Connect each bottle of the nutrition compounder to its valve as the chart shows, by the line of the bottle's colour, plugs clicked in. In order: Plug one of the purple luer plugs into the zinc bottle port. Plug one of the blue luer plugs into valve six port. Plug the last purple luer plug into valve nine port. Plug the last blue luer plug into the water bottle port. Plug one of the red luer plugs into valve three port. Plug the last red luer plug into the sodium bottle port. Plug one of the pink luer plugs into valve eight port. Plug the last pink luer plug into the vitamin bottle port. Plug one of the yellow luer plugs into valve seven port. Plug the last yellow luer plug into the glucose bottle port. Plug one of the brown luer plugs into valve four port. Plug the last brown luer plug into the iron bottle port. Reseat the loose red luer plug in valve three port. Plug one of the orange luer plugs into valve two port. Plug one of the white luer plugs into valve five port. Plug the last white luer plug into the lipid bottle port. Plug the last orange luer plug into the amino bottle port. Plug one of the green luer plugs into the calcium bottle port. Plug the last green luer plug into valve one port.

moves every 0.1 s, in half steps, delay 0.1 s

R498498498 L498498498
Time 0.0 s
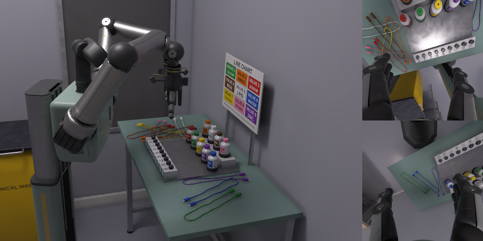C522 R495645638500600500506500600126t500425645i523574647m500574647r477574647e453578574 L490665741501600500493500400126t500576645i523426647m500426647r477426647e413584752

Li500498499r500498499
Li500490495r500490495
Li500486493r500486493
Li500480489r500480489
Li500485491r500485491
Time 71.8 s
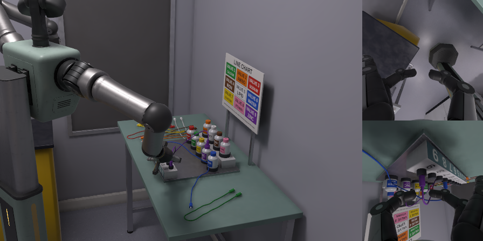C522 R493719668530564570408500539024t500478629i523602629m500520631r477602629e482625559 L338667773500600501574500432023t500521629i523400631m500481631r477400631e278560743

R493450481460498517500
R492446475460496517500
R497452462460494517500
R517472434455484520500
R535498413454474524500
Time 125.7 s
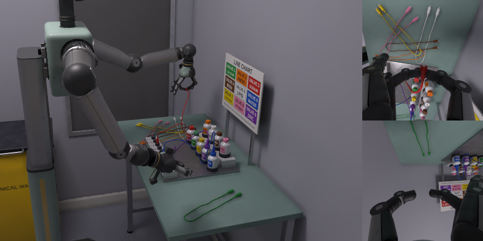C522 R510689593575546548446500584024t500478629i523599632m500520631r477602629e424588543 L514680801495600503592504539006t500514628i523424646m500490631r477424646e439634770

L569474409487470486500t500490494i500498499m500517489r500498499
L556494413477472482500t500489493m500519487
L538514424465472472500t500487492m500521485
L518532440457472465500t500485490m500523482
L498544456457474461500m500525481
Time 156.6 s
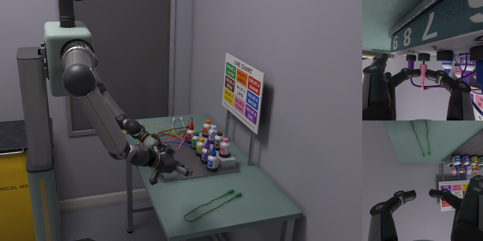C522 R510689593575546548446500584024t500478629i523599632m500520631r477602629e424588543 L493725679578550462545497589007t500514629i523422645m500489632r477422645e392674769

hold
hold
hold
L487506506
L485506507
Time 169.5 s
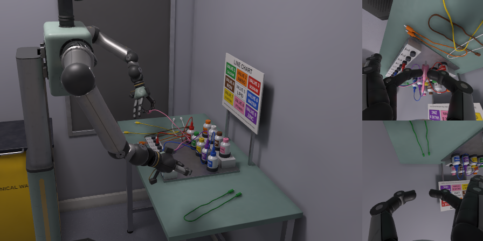C522 R510689593575546548446500584024t500478629i523599632m500520631r477602629e424588543 L466699765542585469560500580007t500517630i523413641m500493632r477406636e377610825

L559438421475484464500i500502501m500522483r500502501
L558440423478484465500
L560442416478486465500t500485490i500502501m500523482r500494496
L562446414482486467500
L564458412487486472500t500484490i500503502m500524481r500496497
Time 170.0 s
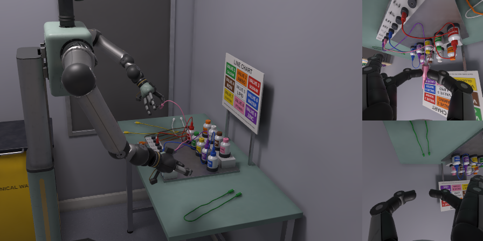C522 R510689593575546548446500584024t500478629i523599632m500520631r477602629e424588543 L482683745568563461549500587007t500517630i523416642m500493632r477413642e380614824

L567466407488488480500e585550463
L569476405491488485500t500483488i500502501m500525479r500498498e597548451
L566482403496488489500t500482488i500502501m500526479r500497498e599550440
L566484401496490490500e597548430
L564484401496490490500t500482487i500502501m500527477r500497498e594542421
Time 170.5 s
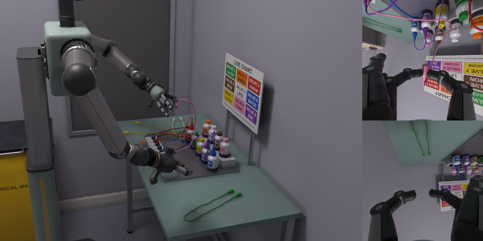C522 R510689593575547547446500584024t500478629i523599632m500520631r477602629e424588543 L503674717582545466538500593006t500517630i523419644m500493632r477414642e408630808

L566484403499490492500
L569488407499488492500
L579492415499486494500
L589498426499482496500i500502501
L599504442500480498500
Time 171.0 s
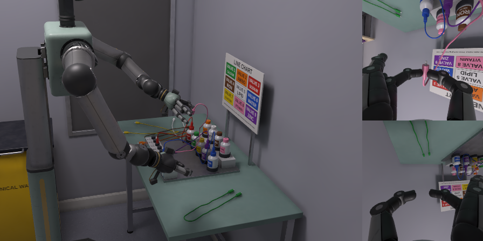C522 R510689593575546548446500584024t500478629i523599632m500520631r477602629e424588543 L522671694588540474528500596006t500518630i523421644m500493632r477414642e427637788

L608514457500478500500
L609520475500476502500e549498386
L611526487500476502500e544490381
L598538513500478500500
L571556544502480498500
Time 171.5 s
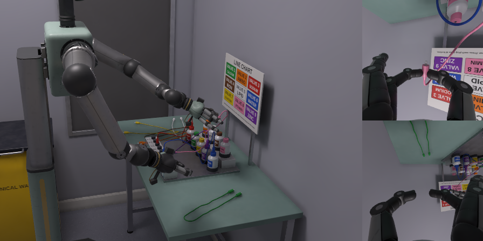C522 R510689593575546547446500584024t500478629i523599632m500520631r477602629e424588543 L552676684591540493507500600006t500518630i523422645m500494632r477414642e441638757

L545572571501480496500
L521576584499482496500
L506574572500486498500
L504566544500492498500
L501546520502496498500
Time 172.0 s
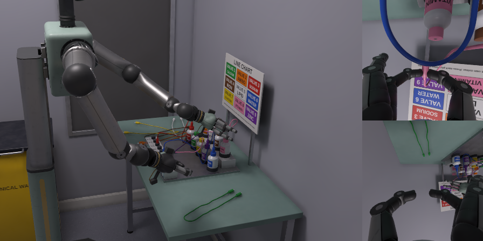C522 R510689593575546547446500584024t500478629i523599632m500520631r477602629e424588543 L564696701592538509490500599006t500518630i523422645m500494632r477414642e440643743

hold
Lt500480487m500528477
L497498505
hold
hold
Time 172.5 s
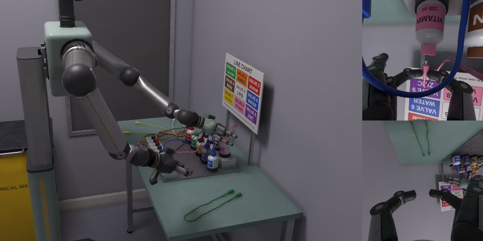C522 R510689593575546548446500584024t500478629i523599632m500520631r477602629e424588543 L564701702592537511489500599006t500517630i523422645m500494632r477414642e440644741

hold
L492502501
L490506502
L490508502
L492508501
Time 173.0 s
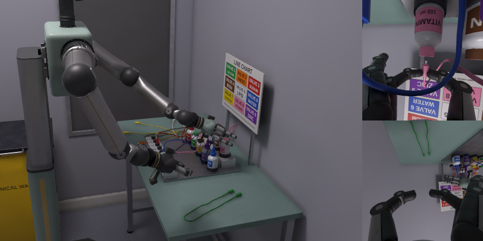C522 R510689593575546548446500584024t500478629i523599632m500520631r477602629e424588543 L564702703592538511489500599006t500517631i523422645m500494632r477414642e439645741

L494508501
L496510501
L494506499
L490504500
L490506500
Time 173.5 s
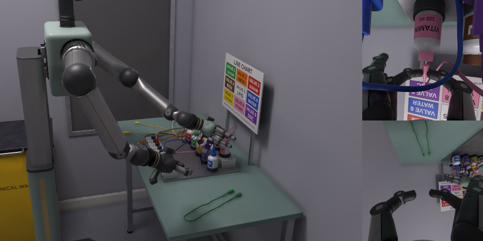C522 R510689593575546548446500584024t500478629i523599632m500520631r477602629e424588543 L563703703592538510489500599006t500517631i523422645m500494632r477414642e439645740

L488506500
L486506498
L488502500t500479486m500529476
L486502500
L486502500
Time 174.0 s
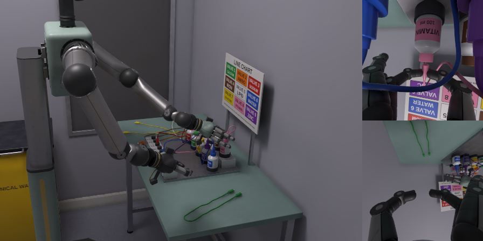C522 R510689593575546548446500584024t500478629i523599632m500520631r477602629e424588543 L562704702592537510489500599006t500517631i523422645m500494633r477414642e438646742

hold
hold
Lt500478484m500530474
hold
hold
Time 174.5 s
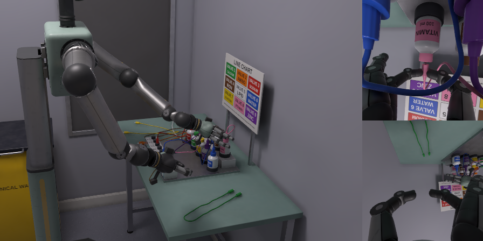C522 R510689593575546548446500584024t500478629i523599632m500520631r477602629e424588543 L561704702592537510489500599006t500517632i523422645m500494633r477414642e438646742

L492504501
L492508501
L492510501
L492510501
L492512501
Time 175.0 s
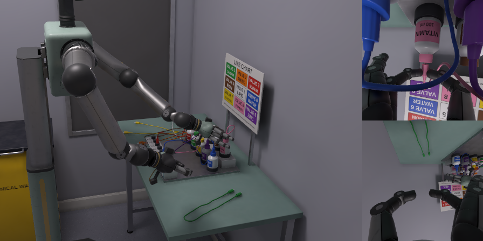C522 R510689593575546548446500584024t500478629i523599632m500520631r477602629e424588543 L561704702592537510489500599006t500517632i523422645m500493633r477414642e438646741

L492514501
L492516499
L492516499
L492516501
L492514501
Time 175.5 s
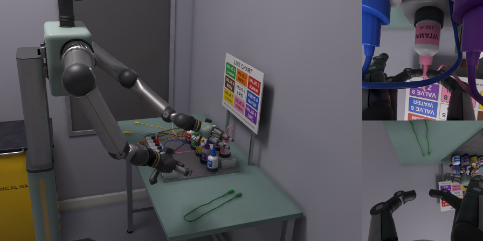C522 R510689593575546548446500584024t500478629i523599632m500520631r477602629e424588543 L561705702592537510489500599006t500517632i523422645m500494633r477414642e438647740

L494506501
L494500501
hold
L494498501
hold
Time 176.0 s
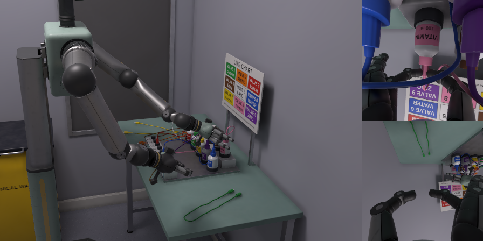C522 R510689593575546548446500584024t500478629i523599632m500520631r477602629e424588543 L561706702592538510489500599006t500517632i523422645m500493633r477413642e438647741

hold
Lt500480485i500498499m500527477r500496497
Lt500489491i500488494m500513488r500492494
Lt500500497i500482489m500494496r500486489
Lt500504497i500482488m500487497r500487490
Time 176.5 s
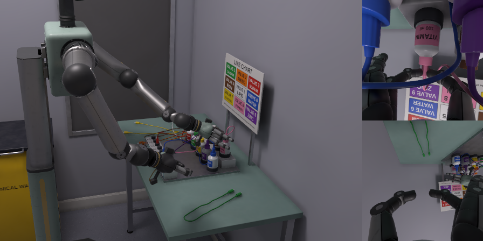C522 R510689593575546548446500584024t500478629i523599632m500520631r477602629e424588543 L561706702592538510489500599006t500517632i523420644m500493633r477413641e438647741

Lt500506498i500482486m500486498
Lt500506499i500486488
L498498500t500503500i500489490m500496501r500496497
Li500493493
Li500496496r500496497
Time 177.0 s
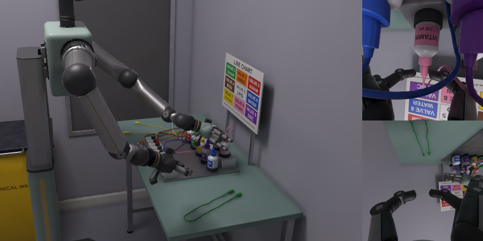C522 R510689593575546548446500584024t500478629i523599632m500520631r477602629e424588543 L561706702592538510489500599024t500522629i523395627m500479630r477403634e438647741

Li500497498m500501500r500496496
Lt500499500i500498499r500496496
Li500501501
L496498501i500503503r500498498e508490499
L496498501500500500500i500502503e516476501
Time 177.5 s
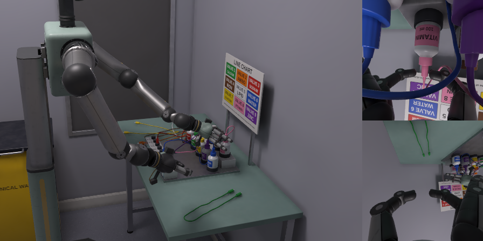C522 R510689593575546548446500584024t500478629i523599632m500520631r477602629e424588543 L561706702592538510489500599023t500521629i523393625m500480631r477401633e439646741

L496498503i500502503e520468500
Li500503503r500495496e522466496
L496500503i500503503e521466492
Le520468488
Li500502502e518468485
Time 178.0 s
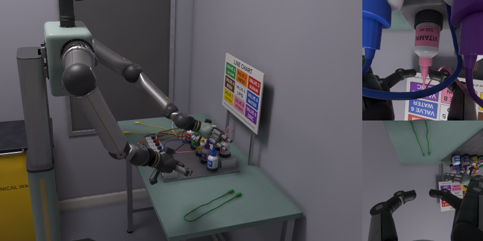C522 R510689593575546548446500584024t500478629i523599632m500520631r477602629e424588543 L561706702592538510489500599023t500521629i523396628m500480631r477401632e443638742

L496500503r500498498e517468479
L496500503500498502500e514468477
L490484504499498516500
L482462501498500535500i500501501r500497498
L480444500496500549500
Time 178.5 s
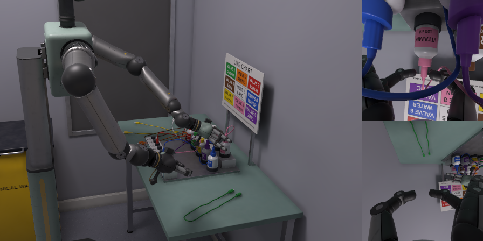C522 R510689593575546548446500584024t500478629i523599632m500520631r477602629e424588543 L560705702590542510489500599023t500521629i523398630m500480631r477400631e448628742

L480436500494500560500i500500499r500498498
L473432499493500564500
L465430498493500564500i500499499
L437446513491502554500i500496496
L405472539491504542500i500496496
